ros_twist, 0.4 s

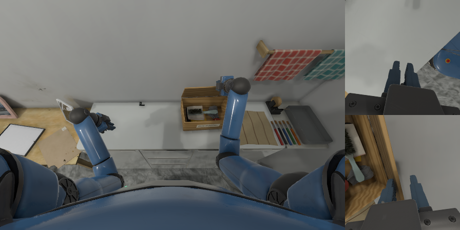R 644 -266 331, 72 4 -70, 70 4 72, 30. L 451 358 189, 26 -18 -95, -82 -56 -12, 13. Base. Head 0 58. Camera 99 0 882, 53 0 -85, 0 -100 0

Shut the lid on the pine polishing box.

right_twist: {linear: {x: -0.065, y: -0.004, z: -0.036}, angular: {x: 0.01, y: -0.14, z: 0.00}}
right_gripper: {position: 0.030}
left_twist: {linear: {x: 0.000, y: 0.000, z: 0.000}, angular: {x: 0.00, y: 0.00, z: 0.00}}
left_gripper: {position: 0.013}
cmd_vel: {linear: {x: 0.000, y: 0.000}, angular: {z: 0.000}}
head: {pan: 0.00, tilt: 0.00}
